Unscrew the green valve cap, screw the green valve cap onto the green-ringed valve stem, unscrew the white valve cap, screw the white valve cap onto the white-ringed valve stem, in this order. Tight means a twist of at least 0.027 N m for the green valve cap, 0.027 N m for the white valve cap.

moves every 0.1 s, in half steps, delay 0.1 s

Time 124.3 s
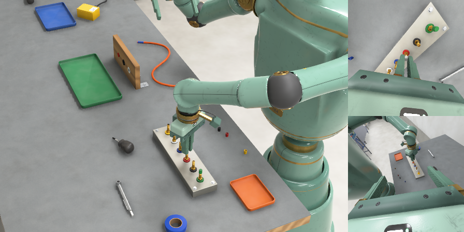C539 R511723658521548415403498475110e531758724 L519792576501600500447501415009e574708540

L502498501500388500500
L502498501500390500500
L500498500500390500500
L502498501500390500500
L502498501501388498500
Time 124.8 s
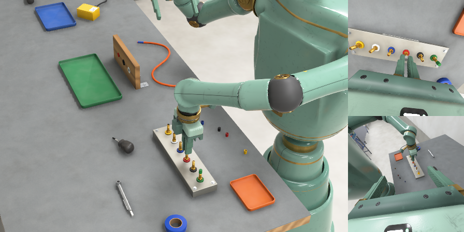C539 R511723658521548415403498475110e531758724 L519792576500600500546500411009e575710539

L502498501501388498500e500502500
L502498501500390500500
L502498501500390500500
L500498500501390498500
L500498500501390498500
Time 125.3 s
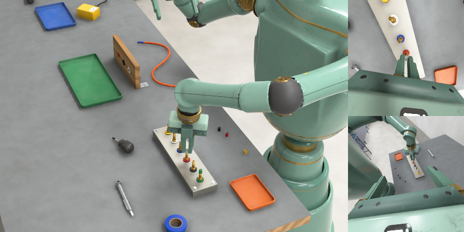C539 R511723658521548415403499475110e531758724 L519792576500600500600500496009e575711539

L500498500500390500500
L500498500500390500500
L500498500500408500500
L500498500500438500500
L500498500502468501500
